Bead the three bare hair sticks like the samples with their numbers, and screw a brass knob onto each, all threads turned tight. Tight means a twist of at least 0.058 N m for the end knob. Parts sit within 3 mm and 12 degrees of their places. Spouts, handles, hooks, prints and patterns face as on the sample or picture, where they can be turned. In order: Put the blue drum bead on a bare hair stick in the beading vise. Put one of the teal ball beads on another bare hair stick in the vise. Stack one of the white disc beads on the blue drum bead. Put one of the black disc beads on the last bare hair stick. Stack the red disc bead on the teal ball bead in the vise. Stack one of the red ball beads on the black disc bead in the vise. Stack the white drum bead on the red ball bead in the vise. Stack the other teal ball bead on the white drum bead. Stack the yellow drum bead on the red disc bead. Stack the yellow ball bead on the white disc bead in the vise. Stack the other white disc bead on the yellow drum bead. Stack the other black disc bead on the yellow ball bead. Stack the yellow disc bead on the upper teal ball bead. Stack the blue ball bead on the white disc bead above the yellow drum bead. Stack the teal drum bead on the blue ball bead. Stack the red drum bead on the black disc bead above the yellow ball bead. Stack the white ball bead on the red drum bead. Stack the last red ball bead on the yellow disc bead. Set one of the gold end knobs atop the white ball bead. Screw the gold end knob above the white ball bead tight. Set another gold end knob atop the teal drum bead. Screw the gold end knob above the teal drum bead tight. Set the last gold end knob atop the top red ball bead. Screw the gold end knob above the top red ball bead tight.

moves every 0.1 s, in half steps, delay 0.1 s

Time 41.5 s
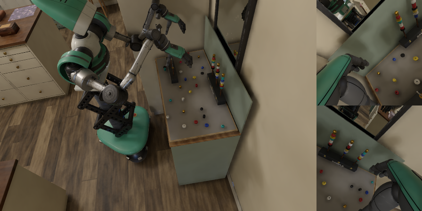C552 R503676458500600500600500493096t515488623i521606624m504606625r487607622l472604602e425673410 L503694556499600500400499506096t515512623i521394624m504394625r488393622l472396602e431713569

hold
B501497499
B505491497
R500500497 B511482494
B517472491
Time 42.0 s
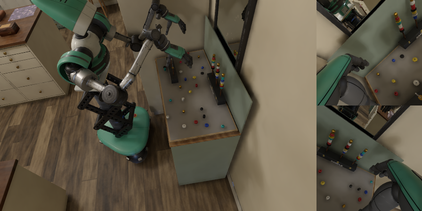C552 R503676456501600500600499493096t515488623i521606624m504606625r487607622l472604602e425673408 L504694554499600500400499507096t515512623i521394624m504394625r488393622l472396602e432713567

B521463488
B525456485
B529450483
B531445482
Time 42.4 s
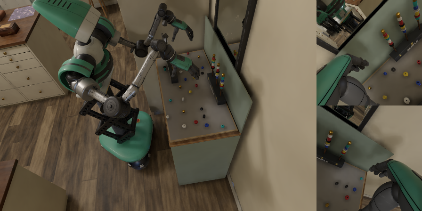C552 R510676432500600500599500489096t515488623i521606624m504606625r487607622l472604602e429673391 L514695530499600500401499511096t515512623i521394624m504394625r488393622l472396602e442713549

B532442481
L500498497 B533441481
B534441481
B533443481
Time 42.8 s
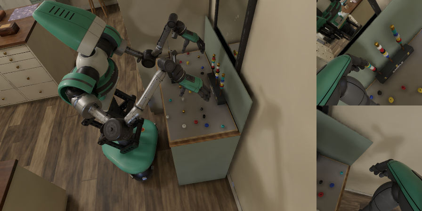C552 R518676398500600500599500483096t515488623i521606624m504606625r487607622l472604602e435673362 L527694495499600500401499516096t515512623i521394624m504394625r488393622l472396602e456713519

B530446481
B527451483
B525457486
B521464488
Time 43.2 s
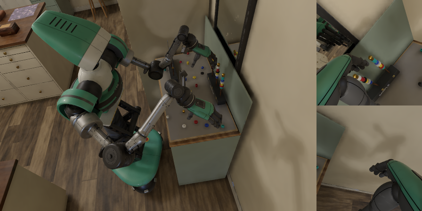C552 R523676366500600501598500478096t515488623i521606624m504606625r487607622l472604602e438673334 L537694463499600501402499521096t515512623i521394624m504394625r488393622l472396602e468713490

B516472491
B510482494
B505491497
hold
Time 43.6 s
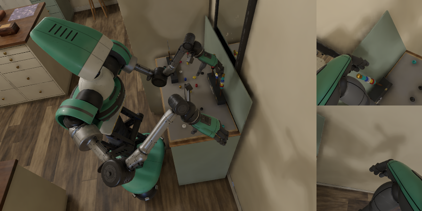C552 R525677351500600501597500476096t515488623i521606624m504606625r487607622l472604602e439673319 L542695447499600501403499524096t515512623i521394624m504394625r488393622l472396602e473713474

hold
hold
hold
hold
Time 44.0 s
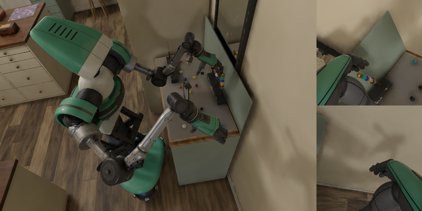C552 R524676352500600500597500476096t515488623i521606624m504606625r487607622l472604602e439673318 L541694449499600500403499524096t515512623i521394624m504394625r488393622l472396602e473713474

hold
hold
hold
R499500502
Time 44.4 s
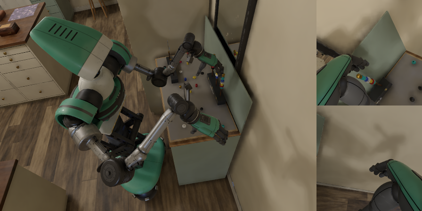C552 R524676351500600500597500476096t515488623i521606624m504606625r487607622l472604602e439673318 L541694448499600500403499524096t515512623i521394624m504394625r488393622l472396602e474713473

R500502500 L500502500
Re496494499 Le492496501
Re493488499 Le486490504
Re488484498 Le482486506
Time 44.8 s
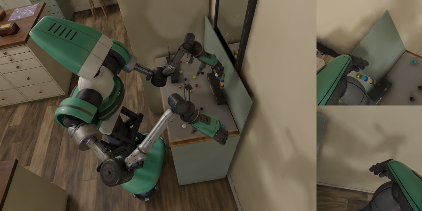C552 R525676352500600500597500476096t515488623i521606624m504606625r487607622l472604602e439673318 L542695448499600500403499524096t515512623i521394624m504394625r488393622l472396602e473713473

R497504500e487484500 Le479486506
Re486480499 L500502500e475484506
Re486478499 Le474480507
Re484476500 Le474478507
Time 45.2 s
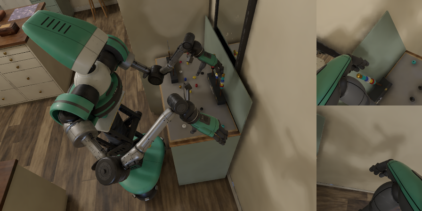C552 R524676351500600500597500476096t515488623i521606624m504606625r487607622l472604602e436669318 L541694448499600500403499524096t515512623i521394624m504394625r488393622l472396602e469709475

Re484474500 Le472476506
Re484472500 Le472476506
Re486472499 Le474474507
Re486474499 L500500500e474474507
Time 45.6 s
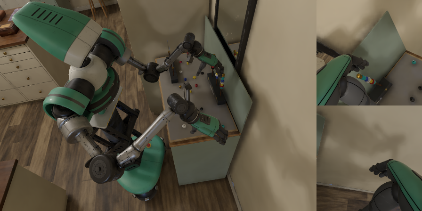C552 R525676352500600500597500476096t515488623i521606624m504606625r487607622l472604602e433663318 L541695448499600500403499524096t515512623i521394624m504394625r488393622l472396602e463704476

R499500502e487474500 Le477474507
Re487476500 Le478476505
Re490480500 Le481480505
R500500500e493484499 L500498500e486482504
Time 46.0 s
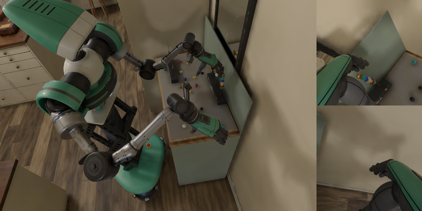C552 R524676352500600500597500476096t515488623i521606624m504606625r487607622l472604602e430658318 L541694448499600500403499524096t515512623i521394624m504394625r488393622l472396602e458699477

R500498500e494488501 Le490486502
Re497490500
R500498500
hold
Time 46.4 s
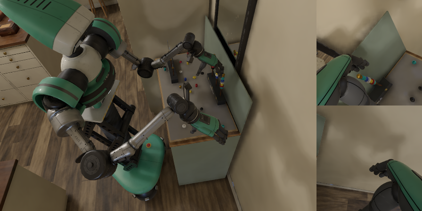C552 R525676352500600500597500476096t515488623i521606624m504606625r487607622l472604602e429654318 L541695448499600500403499524096t515512623i521394624m504394625r488393622l472396602e456695478

hold
hold
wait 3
Li501500500r500511501l500502501
Li502500500m501500500r500542494l502524507
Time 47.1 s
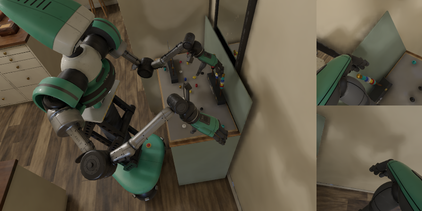C552 R525676352500600500597500476096t515488623i521606624m504606625r487607622l472604602e429654318 L541695448499600500403499524096t515512623i521394624m504394625r488393622l472396602e456695478

Li502500500m502500500r502564467l506554496
Lr503551448l507561468
Lr502522455l504538454
Lr501503476l501512465
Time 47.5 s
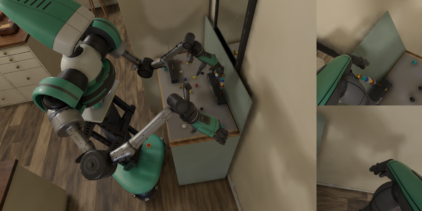C552 R525676352500600500597500476096t515488623i521606624m504606625r487607622l472604602e429654318 L541695448499600500403499524096t515512623i523394624m506394625r489457591l477450598e456695478

Ll500500483
Li501502501r500501496l501500494
L497506507500498500500t500494501i501509501m500506500r500500498e497502513
L492516519502496501500t500489501i500514501m500512500e491506534
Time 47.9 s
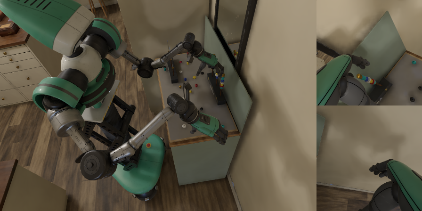C552 R525676352500600500597500476096t515488623i521606624m504606625r487607622l472604602e429654318 L541694448499600500403499524096t515512623i523395624m506394625r490460567l478461561e456695478

L484530536503492500500t500489501i500512500m500512500e480512553
L478542549503488500500t500488500i500510500m500512500e466520555
L475550557503486500500t500487500i500511500m500512500
L474552561504486501500t500487500i500512500m500512500
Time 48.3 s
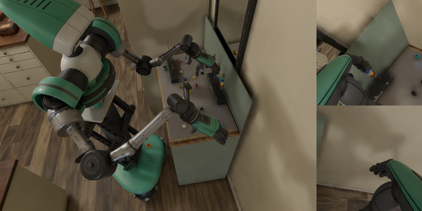C552 R525676352500600500597500476096t515488623i521606624m504606625r487607622l472604602e429654318 L538701455499600502402499518076t515500624i524410625m506407625r490460566l479461560e451698487

L474554561506486499500t500487500i500511500m500512500
L473554563506486499500t500489500i500511500m500512500
L473556563504486501500t500490500i500505500m500507500
L473554563504484501500t500498500i500504500m500505500
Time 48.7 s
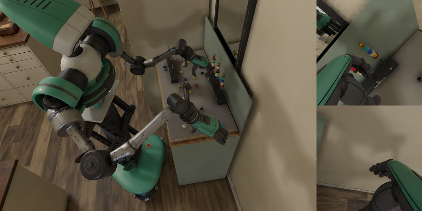C552 R525676351500600500597500476096t515488623i521606624m504606625r487607622l472604602e429654318 L533712468499600505400498508045t515484624i524425626m506423625r490460566l479461560e440703494

L473554563507484501500t500498500m500503500
L474554561507486501500i500503500m500502500
L474556561504486501500t500492499i500505499m500504499r500500498l500499498
L475556562504484501500t500499500i500501500m500501500r499500500l500499500
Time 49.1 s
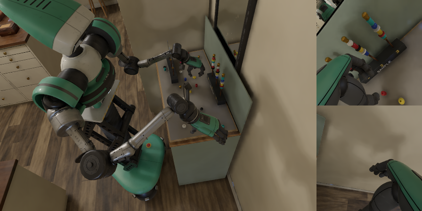C552 R525676352500600500597500476096t515488623i521606624m504606625r487607622l472604602e429654318 L526724482497600509400498497037t515480624i524429626m506428625r490460566l479461560e428706499

L474556561506486499500t500499500i500499500r500500501
L474556561506486499500r500500501l500500501
L474556561506484499500t500501500
L474558558504484501500
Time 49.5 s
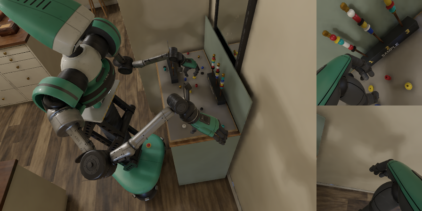C552 R525676352500600500597500476096t515488623i521606624m504606625r487607622l472604602e429654318 L521736495496599512401498486033t515477624i524430625m506429625r490460566l479460560e418707503

L476560555504486501500
L480558551506488499500
L484550539506490499500
L490538522503492500500
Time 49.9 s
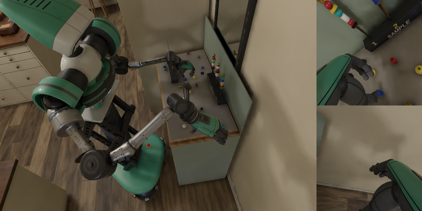C552 R525676352500600500597500476096t515488623i521606624m504606625r487607622l472604602e429654318 L515749507495599515403498475034t515478624i524429625m506429625r490460566l478461560e410707504

L494524511502494501500
L497510503
hold
hold
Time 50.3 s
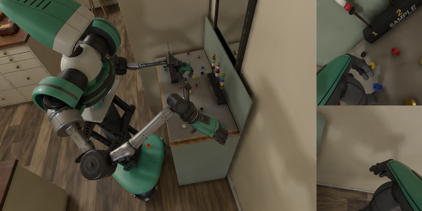C552 R525676352500600500597500476096t515488623i521606624m504606625r487607622l472604602e429654318 L514755510493598516404498471034t515478624i524429625m506429625r490460566l478461560e409707503

hold
L500500500
L497510500
L496522502501500498500
L496526502
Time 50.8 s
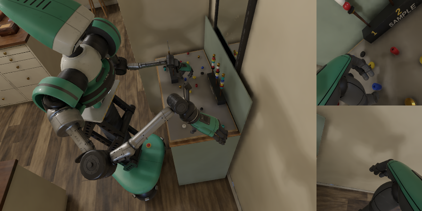C552 R525676352500600500597500476096t515488623i521606624m504606625r487607622l472604602e429654318 L513756510493598516404498471034t515478624i524429625m506429625r490460566l478461560e409707503

L497524500
L500520500
L500516500
hold
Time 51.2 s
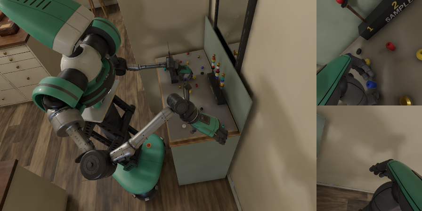C552 R524676352500600500597500476096t515488623i521606624m504606625r487607622l472604602e429654318 L513761511494598517404499471033t515478624i524430625m506429625r490460566l478461560e408707502

Li500498500
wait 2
L499500502t500495500i501502501m500505500
L497494500502498501500
L500494500502500501500i500503500m500505500
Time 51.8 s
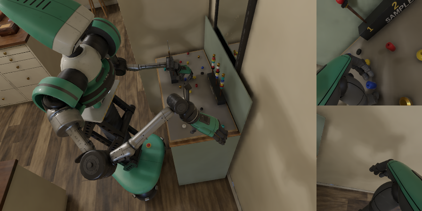C552 R524676352500600500597500476096t515488623i521606624m504606625r487607622l472604602e429654318 L513761511495598517404500471032t515477624i523430625m506430625r490460566l478461560e408707502

L501496498499502502500t500496500i500506500m501505500
Lt500496500i500506500m501505500
L500500500500498500500i500505500m500505500
L500500500500500500500t500496500i500506500m500505500
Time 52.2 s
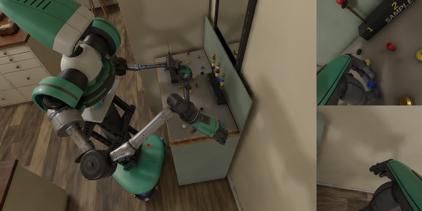C552 R525676352500600500597500476096t515488623i521606624m504606625r487607622l472604602e429654318 L513760511494598517404499471020t515471624i524436626m507437625r490460566l478461560e408707502

L500496500t500496500i500506500m500505500
L499482502t500496500i500506500m500505500
L499464502t500501500i500506500m500501500
L500440500500508500500i500506500
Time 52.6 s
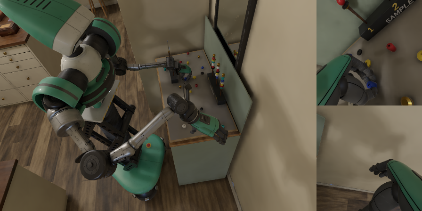C552 R525676352500600500597500476096t515488623i521606624m504606625r487607622l472604602e429654318 L513759511494598517404499471011t515468625i524443626m507442626r490460566l478461560e408707502

L500420500500516500500t500498500i500502500m500503499
L497414500500522500500t500491498i499502498m500505498r500500499l500500499
L496416502500524500500t501485496i498503498m499507497r500500497l501500497
L496412505500526500500t501483494i498505497m499508496
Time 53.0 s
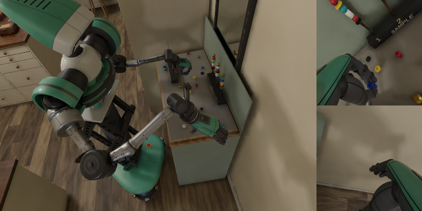C552 R525676352500600500597500476096t515488623i521606624m504606625r487607622l472604602e429654318 L513744511496598517402499481009t515469625i524446626m507443626r490460566l478461560e408705508

L495404506500528500500t501485495r500500497
L491402511499530502500i499507497r500500497l501500498
L487402516499532502500m500509496l501500498
L484404520499530502500r500500497l500500498
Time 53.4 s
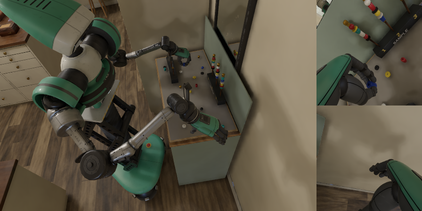C552 R525676352500600500597500476096t515488623i521606624m504606625r487607622l472604602e429654318 L512724512500598518400499501007t516466624i524446625m506443626r490460562l479461557e409701517

L479410526500528500500i498506498r500500497l500500498
L472424534500526500500
L466440542500526500500r500499497l500499498
L459462551499524502500
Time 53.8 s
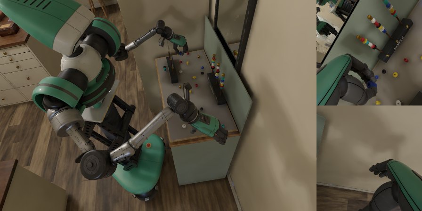C552 R525676352500600500597500476096t515488623i521606624m504606625r487607622l472604602e429654318 L508705518504598517403499523007t516466624i524446625m507443626r490460559l479460554e410696525

L452480559499524502500
L446496567499526502500t500486496r500499499l500499498
L444502570500526500500
L454506558502522501500
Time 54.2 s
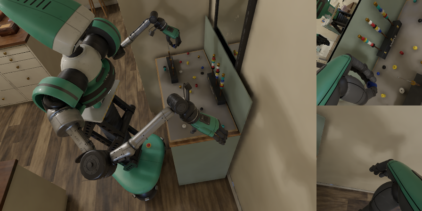C552 R525676352500600500597500476096t515488623i521606624m504606625r487607622l472604602e429654318 L498700530506599515409500541007t516466624i523446625m507443626r490459557l478459552e403694527

L469510539502516501500r499499499
L485508519
L495502506
hold
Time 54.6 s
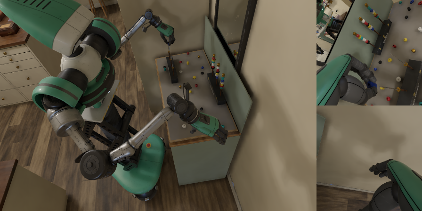C552 R524676352500600500597500476096t515488623i521606624m504606625r487607622l472604602e429654318 L490701539509599515414500552007t516467624i523446625m507443626r490458556l478459551e398693527

hold
L500508500494500501500
L498516499489500501500i499505498r500499500
L498520499
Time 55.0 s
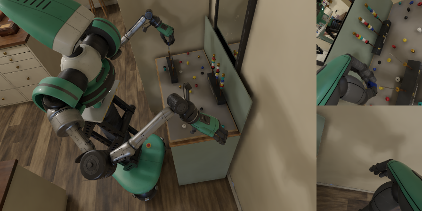C552 R524676352500600500597500476096t515488623i521606624m504606625r487607622l472604602e429654318 L490702538508599512414501551007t516467624i523446625m507443626r490458556l478459551e398693526

L500518500497500500500
L500516500
L500514500
L500510500
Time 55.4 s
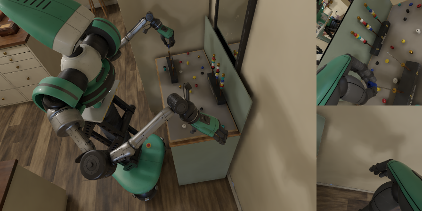C552 R525676352500600500597500476096t515488623i521606624m504606625r487607622l472604602e429654318 L490706538508599510414502551007t516467624i523446625m507443626r490457556l478459551e397694525

hold
hold
hold
L500526500
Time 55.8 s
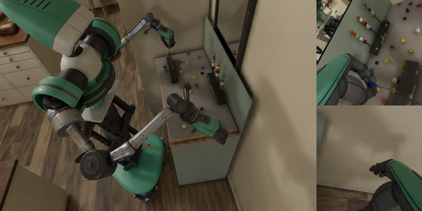C552 R525676352500600500597500476096t515488623i521606624m504606625r487607622l472604602e429654318 L490707538508599510414502551007t516467624i523446625m507443626r490457556l478459551e397695524

L500554500
L498574499
L500580500
L500572500t499485495i499504498
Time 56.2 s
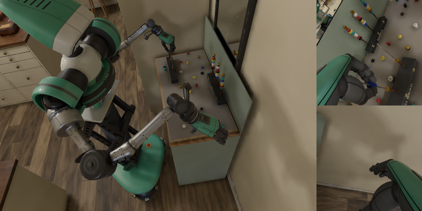C552 R525676352500600500597500476096t515488623i521606624m504606625r487607622l472604602e429654318 L490719538507599510414501551007t516467624i523446625m507443626r490457556l478459551e395696521

L498556499
L498530499
hold
Li499504499m499510495
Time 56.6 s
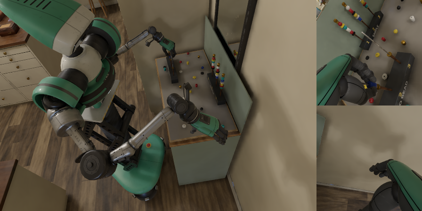C552 R525676352500600500597500476096t515488623i521606624m504606625r487607622l472604602e429654318 L490729538508599510414501551007t515466624i524446625m507443626r490457556l478459551e393698518

hold
hold
hold
Lt500493498i500502499m499505498
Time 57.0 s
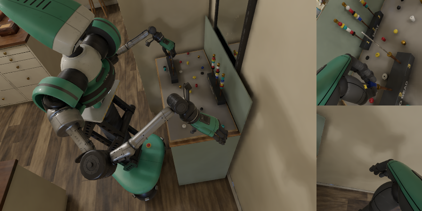C552 R525676352500600500597500476096t515488623i521606624m504606625r487607622l472604602e429654318 L490729538508599510414501551007t515466624i524446625m507443626r490457556l478459551e393698517

L500500500498498499500t500499500i500500499m500501500
L500500500498500499500t500501500i500499500m500499500
L500496500500502500500t500501500i500498500m500498500
L500474500t500502499i500497500m500498499
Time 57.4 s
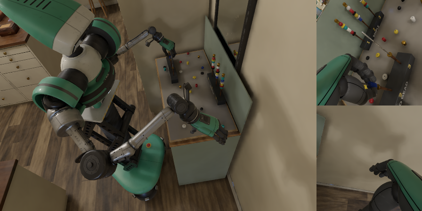C552 R525676352500600500597500476096t515488623i521606624m504606625r487607622l472604602e429654318 L490729538508599509414502551010t515468625i524445625m507442626r490457556l478459551e392698517

L500448500t500502499i500497500m500497499
L500422500t500508500i500489501m500491500r500501502l500501503
L500408500t500512500i500485500m500486500r500502506
L500406500t500511500i500486500m500487500r500501505l501502506
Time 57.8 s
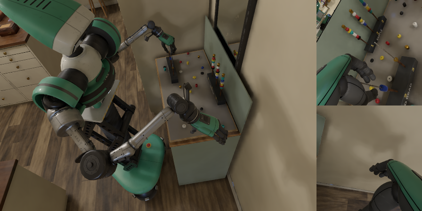C552 R525676352500600500597500476096t515488623i521606624m504606625r487607622l472604602e429654318 L490716538508599510414502552022t515473624i524437625m507435626r490458557l478459552e394697520

L499416494499502502500t500506500i500491500l501501504
L499440473499510502500r500500502l500500502
L496464448499520502500r500500502l500500502
L492488421499528504500r500500502
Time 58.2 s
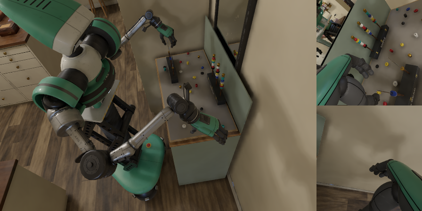C552 R525676352500600500597500476096t515488623i521606624m504606625r487607622l472604602e429654318 L490701534508599509417502556041t515481624i524426625m507425625r490459562l478460556e398693526

L491504403499532504500r500500502
L490526397498536506500r500500502l501500502
L491546400498536506500e498512486
L492560408497536503500r500501501
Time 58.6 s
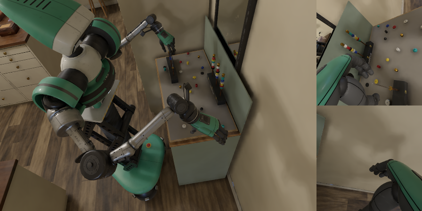C552 R524676351500600500597500476096t515488623i521606624m504606625r487607622l472604602e429654318 L488704514506600506433499574042t515481624i524425625m507425625r490459565l479461559e399693527

L492568414497536503500r500501501
L492574417496536505500m499501500
L493576420497536503500
L493578423497536503500
